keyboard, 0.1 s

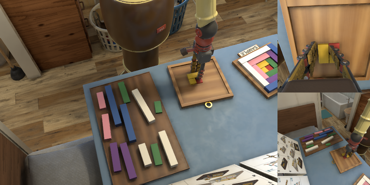R 213 1010 761, 0 100 0, 21 0 -98, 39. Camera 1046, -5 84 55, 100 6 0

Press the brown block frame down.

> r6 x1
